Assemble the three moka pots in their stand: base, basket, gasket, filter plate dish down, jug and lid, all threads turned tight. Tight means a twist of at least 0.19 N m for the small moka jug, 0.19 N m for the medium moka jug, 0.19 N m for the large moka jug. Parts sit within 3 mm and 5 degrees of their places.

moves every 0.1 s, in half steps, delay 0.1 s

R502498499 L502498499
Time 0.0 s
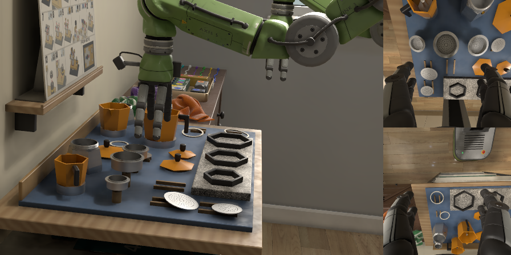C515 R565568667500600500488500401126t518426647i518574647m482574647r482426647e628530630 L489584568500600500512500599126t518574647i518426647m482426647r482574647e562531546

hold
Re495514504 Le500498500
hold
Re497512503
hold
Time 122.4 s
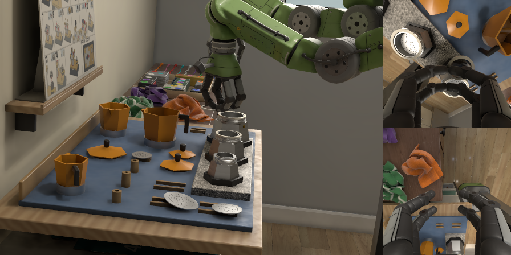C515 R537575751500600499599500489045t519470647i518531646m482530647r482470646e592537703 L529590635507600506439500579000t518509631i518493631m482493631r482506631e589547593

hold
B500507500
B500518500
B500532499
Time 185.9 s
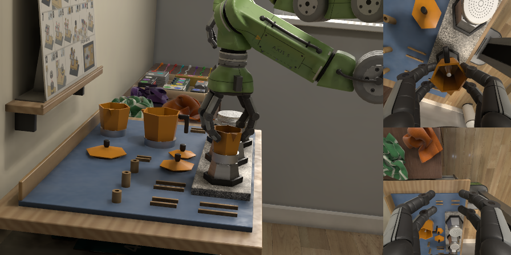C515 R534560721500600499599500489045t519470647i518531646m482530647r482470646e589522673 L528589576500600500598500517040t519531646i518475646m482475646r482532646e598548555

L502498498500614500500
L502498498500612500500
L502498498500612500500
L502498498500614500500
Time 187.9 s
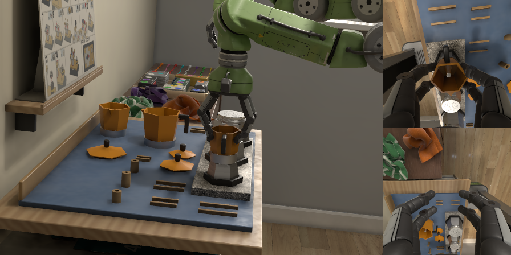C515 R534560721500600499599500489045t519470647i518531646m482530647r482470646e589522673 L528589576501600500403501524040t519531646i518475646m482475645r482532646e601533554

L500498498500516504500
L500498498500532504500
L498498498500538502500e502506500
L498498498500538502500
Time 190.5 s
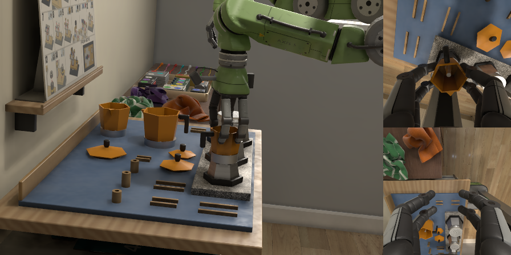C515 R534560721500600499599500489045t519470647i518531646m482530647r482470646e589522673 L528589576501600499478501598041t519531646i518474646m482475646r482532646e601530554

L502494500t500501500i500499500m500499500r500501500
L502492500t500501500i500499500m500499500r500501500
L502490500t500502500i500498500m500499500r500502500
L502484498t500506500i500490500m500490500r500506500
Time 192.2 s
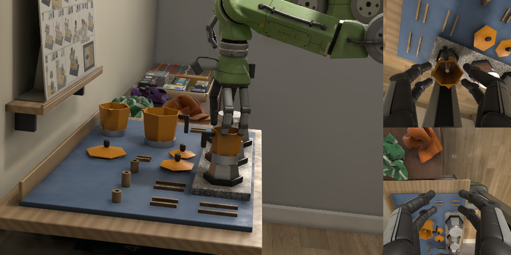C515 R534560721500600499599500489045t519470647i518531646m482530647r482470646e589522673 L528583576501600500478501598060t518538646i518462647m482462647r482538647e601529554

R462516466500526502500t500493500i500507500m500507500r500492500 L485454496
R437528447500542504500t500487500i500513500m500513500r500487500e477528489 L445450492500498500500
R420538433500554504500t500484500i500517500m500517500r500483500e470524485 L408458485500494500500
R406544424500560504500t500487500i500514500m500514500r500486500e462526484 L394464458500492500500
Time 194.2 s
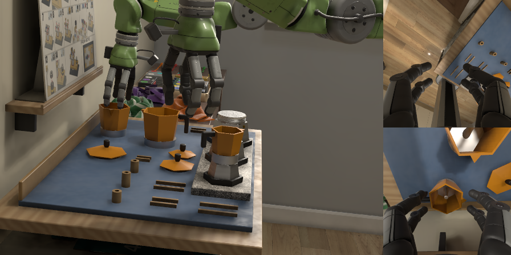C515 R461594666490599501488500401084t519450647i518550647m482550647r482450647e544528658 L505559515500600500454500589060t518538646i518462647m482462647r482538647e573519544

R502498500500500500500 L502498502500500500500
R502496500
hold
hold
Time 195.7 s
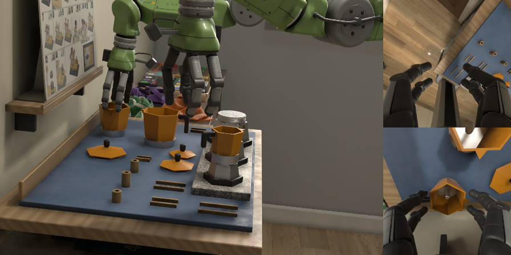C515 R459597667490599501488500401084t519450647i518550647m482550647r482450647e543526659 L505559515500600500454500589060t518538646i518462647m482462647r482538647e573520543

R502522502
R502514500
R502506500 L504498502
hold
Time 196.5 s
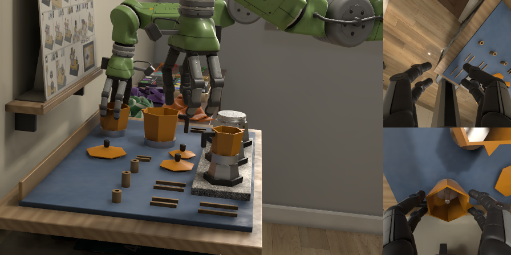C515 R459602667490599501488500401084t519450647i518550647m482550647r482450647e541525659 L505559515500600500454500589060t518538646i518462647m482462647r482538647e573520543

Rt500506500i500495500m500496500r500505500
Rt500502500i500495500m500495500r500505500
Ri500495500m500495500r500505500
Ri500495500m500495500r500505500
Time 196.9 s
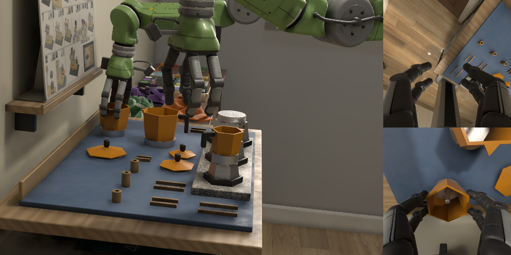C515 R459602667490599501488500401073t519456647i518545646m482545647r482456647e541525659 L505559515500600500454500589060t518538646i518462647m482462647r482538647e573520543

Rt500502500i500495500m500495500r500505500
Rt500503500i500501500m500501500r500501500
Rt500504500i500501500m500501500r500501500
Rt500504499i500492499m500492499r500508499
Rt500515497i500473495m500473495r500525496
Rt500526494i500458489m500458489r500539490
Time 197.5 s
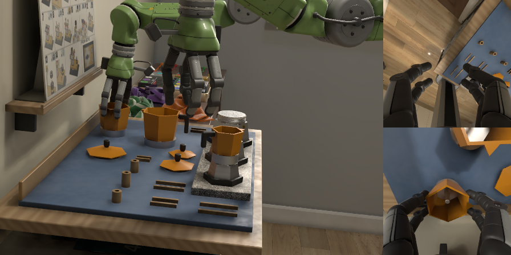C515 R459602667490599501488500401069t519458647i518543646m482544647r482458646e541525659 L505559515500600500454500589060t518538646i518462647m482462647r482538647e573520543

R504496500t500530493i500456487m500456487r500544487
hold
Ri500458487m500458487
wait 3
R512474501
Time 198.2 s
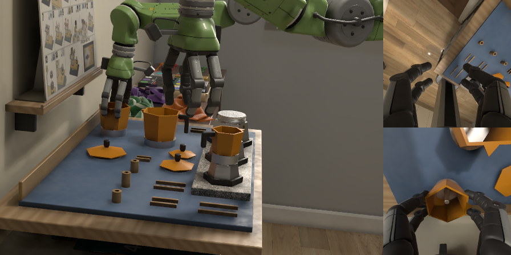C515 R459602667490599501488500401065t519459646i518540646m482541646r482459646e541525659 L505559515500600500454500589060t518538646i518462647m482462647r482538647e573520543

R524450499
R538418496500498500500
R551398488500492500500
R561390473502474498500
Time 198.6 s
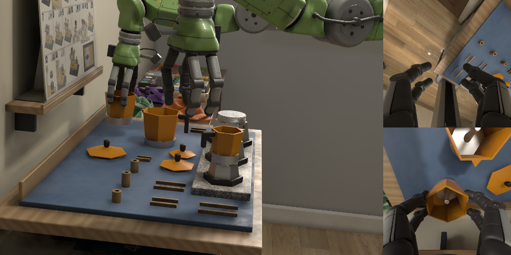C515 R464590666489599501489500401065t519459646i518540646m482541646r482459646e547530659 L505559515500600500454500589060t518538646i518462647m482462647r482538647e573520543

R569402456503450494500
R571422437503424492500
R571442423503404492500
R573460417503394492500
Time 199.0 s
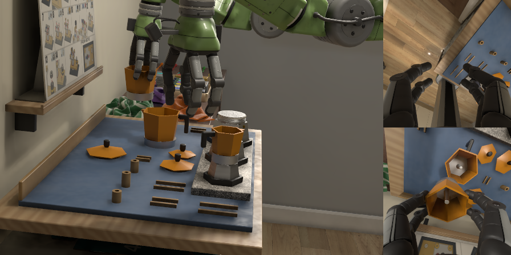C515 R478572656492600500529502404065t519459646i518540646m482541646r482459646e556532655 L505559515500600500454500589060t518538646i518462647m482462647r482538647e573520543

R575472417503392492500
R583486416501392492500
R591494415497394494500
R599504418497398494500
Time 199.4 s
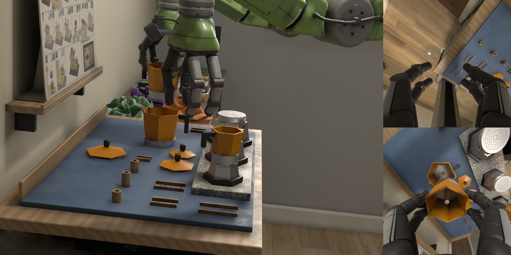C515 R493567638497600497587501451065t519459646i518540646m482541646r482459646e566530649 L505559515500600500454500589060t518538646i518462647m482462647r482538647e573520543

R606510423495406495500e579488487 Le498502500
R608518427496412496500
R608520429494414497500
R607522433494418497500
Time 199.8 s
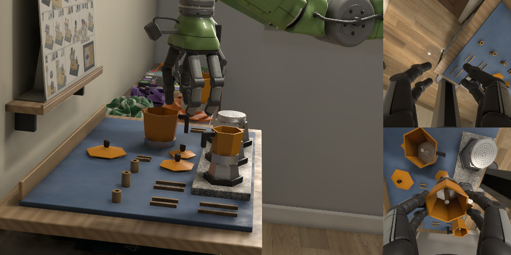C515 R514570622502600495599499515065t519459646i518540646m482541646r482459646e583528646 L505559515500600500454500589060t518538646i518462647m482462647r482538647e572520543

R599518436494424497500
R584522446494436499500
R566524458494450499500
R540524477496472498500
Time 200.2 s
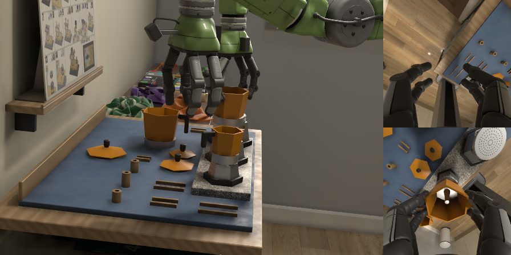C515 R533575609506600493579500561065t519459646i518540646m482541646r482459646e596530646 L505559515500600500454500589060t518538646i518462647m482462647r482538647e572520543

R517522492498488498500
R506516497
R502508500
hold
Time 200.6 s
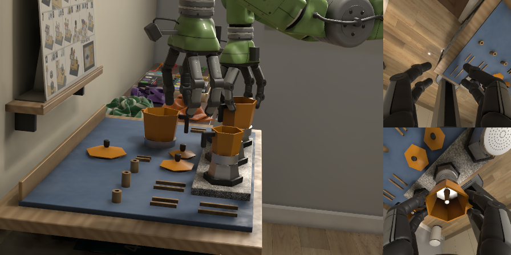C515 R536579607507599492573500568065t519459646i518540646m482541646r482459646e599533647 L505559515500600500454500589060t518538646i518462647m482462647r482538647e572521543

hold
R504498502
hold
hold
hold
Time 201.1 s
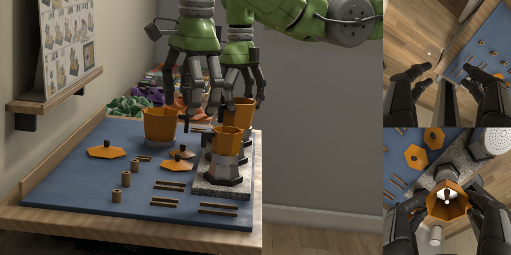C515 R536579607507599492573500568065t519459646i518540646m482541646r482459646e599533647 L505559515500600500454500589060t518538646i518462647m482462647r482538647e572521543

hold
R491498511
R482500520
R482500520
R488500514
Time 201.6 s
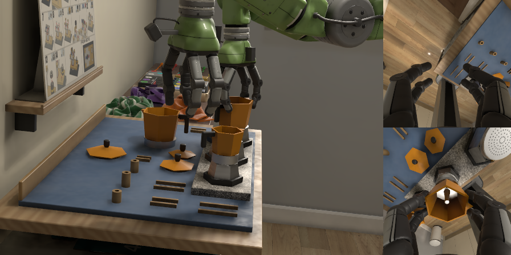C515 R534579610507599492573500568065t519459646i518540646m482541646r482459646e598533647 L505559515500600500454500589060t518538646i518462647m482462647r482538647e572521543

R495498509
hold
R502500502
R502504502
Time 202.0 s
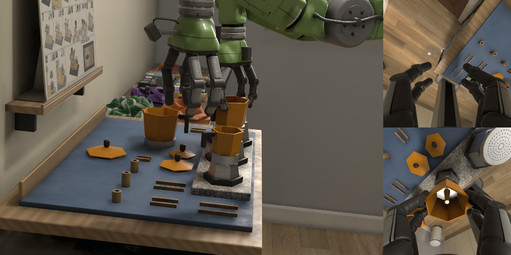C515 R532579611507599492573500568065t519459646i518540646m482541646r482459646e597532647 L505559515500600500454500589060t518538646i518462647m482462647r482538647e572521543

R502508502
R502510502
R502512502
R502512502
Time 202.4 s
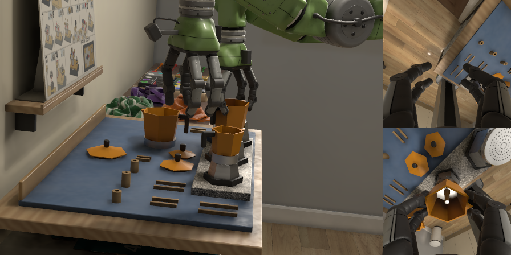C515 R533582611507599492573500568065t519459646i518540646m482541646r482459646e597533647 L505559515500600500454500589060t518538646i518462647m482462647r482538647e572521543

R500506502
R502502502
hold
hold
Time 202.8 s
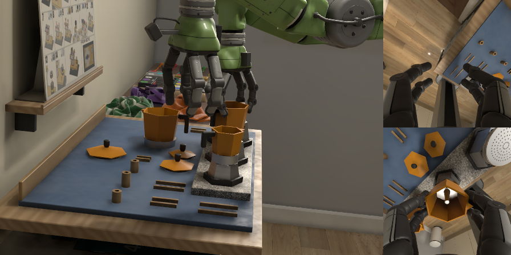C515 R532583611507599492573500568065t519459646i518540646m482541646r482459646e597534647 L505559515500600500454500589060t518538646i518462647m482462647r482538647e572521543

R502502502500546500500
R502502502500592500500
R504502502500614500500
R504502502500616500500
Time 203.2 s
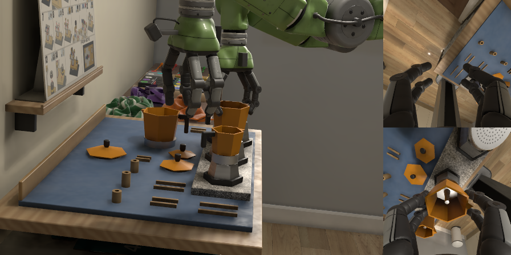C515 R532583611503599490594500534065t519459646i518540646m482541646r482459646e599537647 L505559515500600500454500589060t518538646i518462647m482462647r482538647e572521543

R504502502500616500500
R504502502500614500500
R502502502500614500500
R502502502500614500500
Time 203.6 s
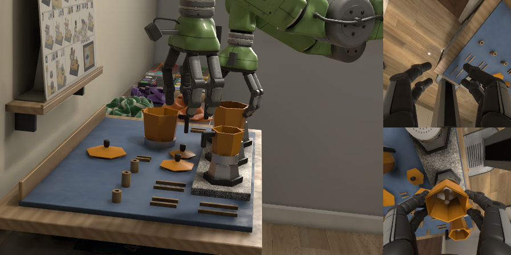C515 R533583611495599491589501454065t519459646i518540646m482541646r482459646e602543649 L505559515500600500454500589060t518538646i518462647m482462647r482538647e572521543

R502502502500614500500
R502502500500614500500
R504502500500616500500
R504502500500614500500
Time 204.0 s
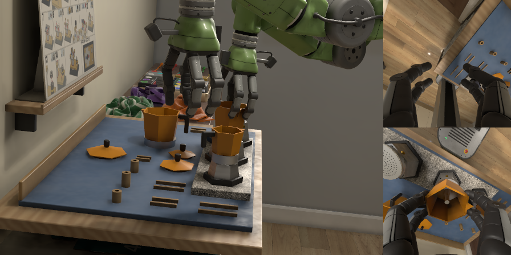C515 R532583611489599498527500404065t519459646i518540646m482541646r482459646e602547648 L505559515500600500454500589060t518538646i518462647m482462647r482538647e572521543

R502502500500614500500
R502502500498614500500
R502502502498616500500
R502502500500614500500
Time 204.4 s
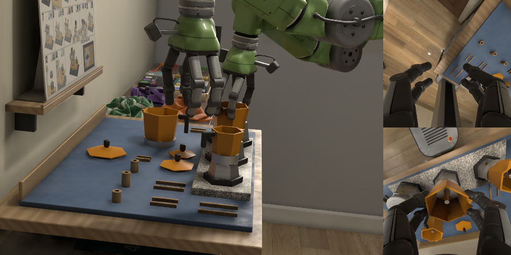C515 R532583611491599506448500415065t519459646i518540646m482541646r482459646e600549646 L505559515500600500454500589060t518538646i518462647m482462647r482538647e572521543

R500502500500614500500
R500502502498612500500
R502502502498612500500
R502502502500614500500
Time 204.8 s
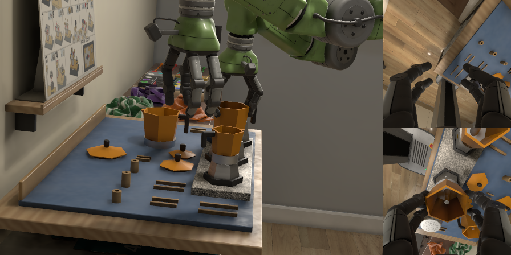C515 R532583611498599510402500479065t519459646i518540646m482541646r482459646e596547643 L505559515500600500454500589060t518538646i518462647m482462647r482538647e572521543

R500502502500614500500
R502502502500606500500
R502502502500568500500
R502502502500528500500
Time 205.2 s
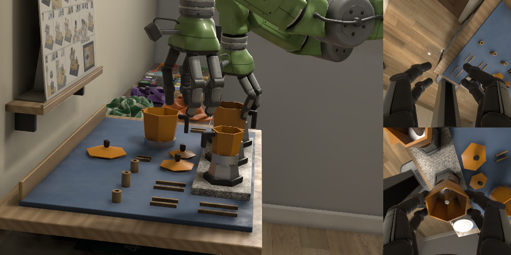C515 R532583611506599509415500553065t519459646i518540646m482541646r482459646e593542642 L505559515500600500454500589060t518538646i518462647m482462647r482538647e572521543

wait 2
Rt500522496i500467492m500467492r500534492
R502500502t500508499i500488499m500488499r500512499
Rt500499500i500500501m500501500r500500501
R502498502t500499500i500501500m500501500r500499500
R504496502t500499500i500501500m500501500r500499500
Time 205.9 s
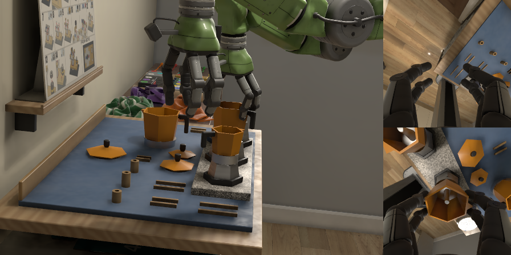C515 R532583611506599509419500558069t519457646i518542647m482543646r482457647e593542642 L505559515500600500454500589060t518538646i518462647m482462647r482538647e572521543

R504492502498500502500t500498500i500502500m500501500r500499500
R502480504489500507500t500495500i500505500m500505500r500495500
R504470504481498512500t500493500i500509500m500508500r500492500
R507470505487492510500i500506500r500494500
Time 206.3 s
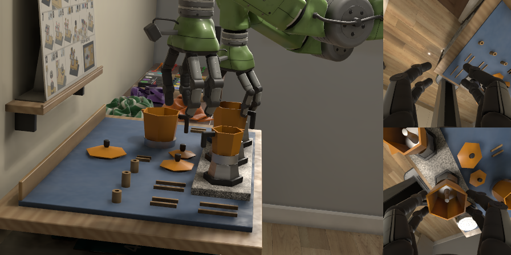C515 R532580611503600504419500558076t519453646i518546647m482546646r482454647e594542643 L505559515500600500454500589060t518538646i518462647m482462647r482538647e572521543

R504476504495478505500t500498500m500503500r500497500
R500486502500440500500
R500496500500404500500
R502500500500384500500
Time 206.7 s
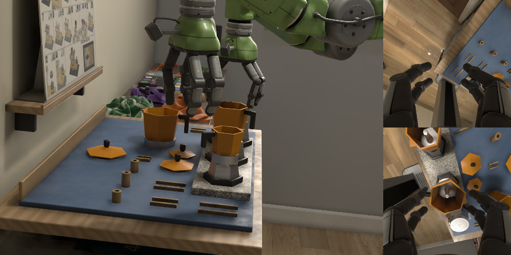C515 R533576611500600500405500532084t519450646i518550647m482551646r482449647e596541645 L505559515500600500454500589060t518538646i518462647m482462647r482538647e572521543

R502500502500380500500
R502500502500380500500
R502500502500380500500
R502498502500382500500
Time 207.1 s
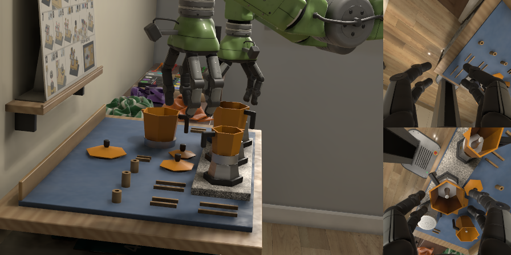C515 R532577611500600500414500449084t519450646i518550647m482551646r482449647e597538645 L505559515500600500454500589060t518538646i518462647m482462647r482538647e572521543

R504498502500380500500
R502498502500380500500
R502500502500380500500
R502500502500382500500
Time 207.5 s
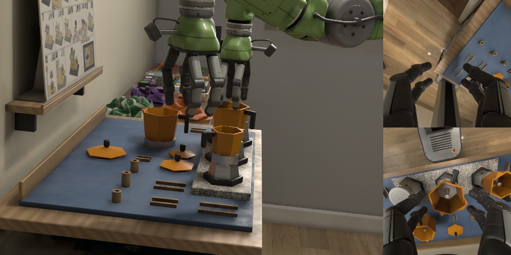C515 R532576611500600500483500401084t519450646i518550647m482551646r482449647e598533646 L505559515500600500454500589060t518538646i518462647m482462647r482538647e572521543

R502500502498380500500e502494502
R502498502498380500500
R502498502500380502500e500500500
R502498502500380502500e500502500
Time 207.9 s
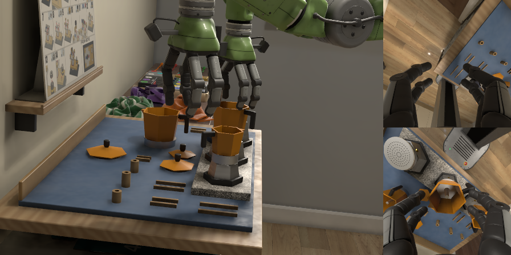C515 R532576611500600500564499423084t519450646i518550647m482551646r482449647e599531646 L505559515500600500454500589060t518538646i518462647m482462647r482538647e572521543

R502500502500380500500e498504500
R502498502500380500500e498500498
R502500502500380500500e500500500
R502500502500380502500e500500500
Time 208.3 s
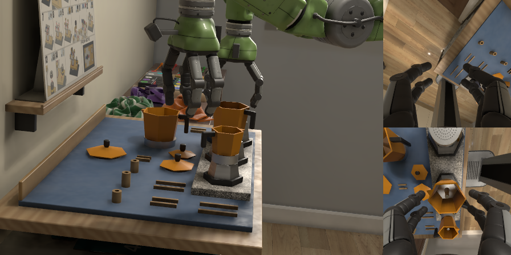C515 R532577611500600500600500498084t519450646i518550647m482551646r482449647e599531646 L505559515500600500454500589060t518538646i518462647m482462647r482538647e572521543

R502498502500380502500e500500500
R502498502500380500500e500502500
R502498502500380500500e498502498
R502500502500380500500e500500500
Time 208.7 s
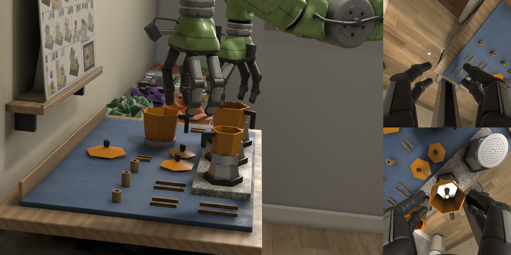C515 R532577611500600500566500575084t519450646i518550647m482551646r482449647e599531646 L505559515500600500454500589060t518538646i518462647m482462647r482538647e572521543

R502500500500388500500e500500500
R502500502500428500500
R502498502
hold
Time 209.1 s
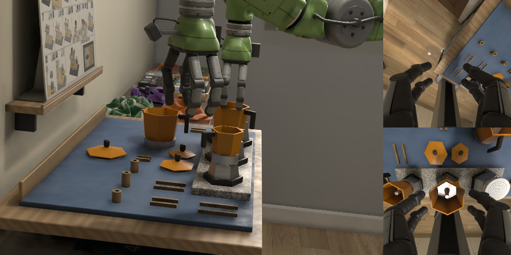C515 R532577611500600500508500600084t519450646i518550647m482551646r482449647e599531646 L505559515500600500454500589060t518538646i518462647m482462647r482538647e572521543

hold
R502512502t500504500i500497500m500497500r500503500
R502522502t500507500i500495500m500495500r500505500
R502526502t500505500i500495500m500495500
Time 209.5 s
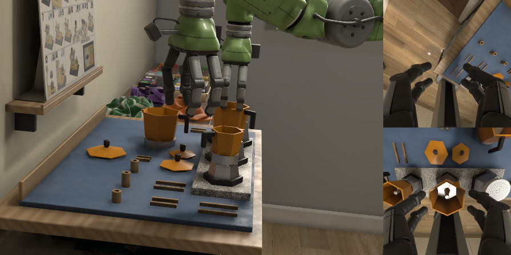C515 R532578611500600500508500600081t519452646i518549647m482550646r482451647e599531646 L505559515500600500454500589060t518538646i518462647m482462647r482538647e572521543

R502522502i500495500m500495500r500505500
R502516502t500496500i500495500m500495500r500505500
R502508502i500495500m500495500r500505500
R504504502i500495500m500495500r500505500
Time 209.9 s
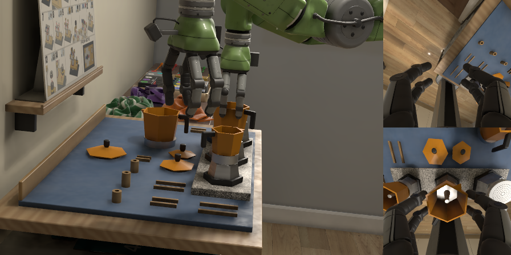C515 R532582611500600500509500600074t519453646i518544647m482544646r482456647e599534646 L505559515500600500454500589060t518538646i518462647m482462647r482538647e572521543

R504504502t500501500i500498500m500498500r500502500
R502504502t500510500i500488499m500488499r500512499
R502504500500506500500t500521498i500473495m500473495r500528495
R502502500500546500500t500529494i500459488m500459488r500542488
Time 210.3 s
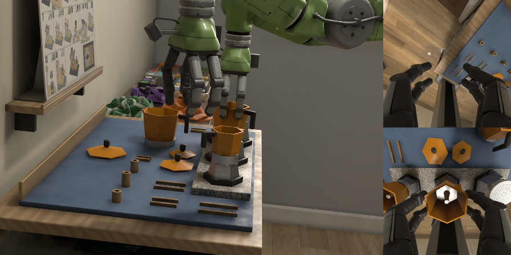C515 R532583611500600500509500600068t519456647i518541646m482541646r482457646e600534647 L505559515500600500454500589060t518538646i518462647m482462647r482538647e572521543

R502500500500592500500t500528494i500458487m500457487r500544487
R502500502500616500500i500458487r500543487
R502498502500620502500
R502498502500620502500
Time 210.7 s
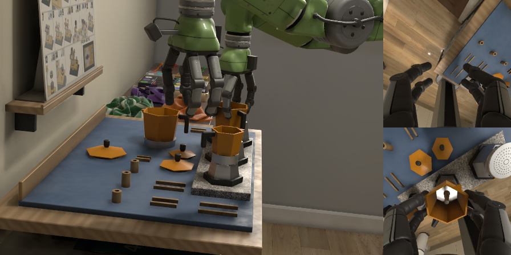C515 R533583611500600500566500575065t519458646i518540646m482540646r482459646e599537646 L505559515500600500454500589060t518538646i518462647m482462647r482538647e572521543

R502498502500622500500
R500498502498622500500
R500500502500620500500
R502500502500620500500e496510496
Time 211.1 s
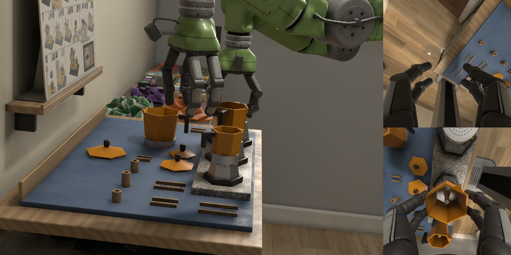C515 R533583611500600500600500497065t519458646i518540646m482540646r482459646e598542646 L505559515500600500454500589060t518538646i518462647m482462647r482538647e572521543

R502500502500620500500e498502498
R502498502500622500500e500500500
R502498502500620500500e500500500
R502500502500620500500e500500500
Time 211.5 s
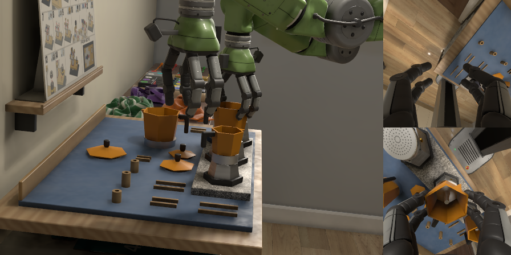C515 R532583611500600500562500422065t519458646i518540646m482540646r482459646e598543646 L505559515500600500454500589060t518538646i518462647m482462647r482538647e572521543

R502500502500620500500e500498500
R502498504500622500500
R502498504500620500500e498504500
R502500502500620500500e500500500
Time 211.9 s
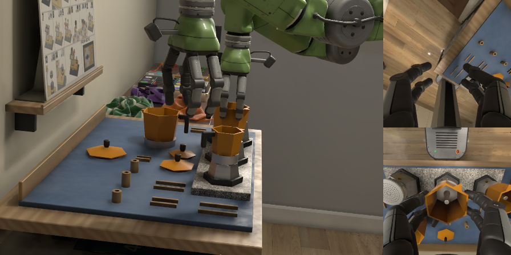C515 R532583611500600500481500402065t519458646i518540646m482540646r482459646e598544646 L505559515500600500454500589060t518538646i518462647m482462647r482538647e572521543

R502500502500620500500e500498500
R504498502500620500500e500500500
R504498502500622500500e500498500
R502500502500622500500
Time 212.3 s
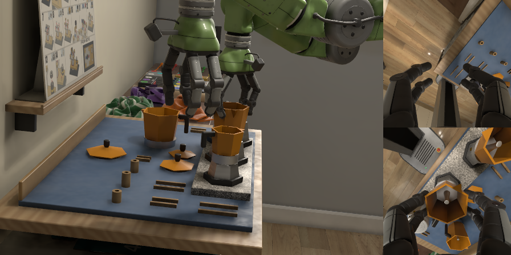C515 R532583611500600500413500451065t519458646i518540646m482540646r482459646e598544646 L505559515500600500454500589060t518538646i518462647m482462647r482538647e572521543

R502500502500622500500e494510499
R504498502498620500500
R504498502498612500500
R502500502500572500500
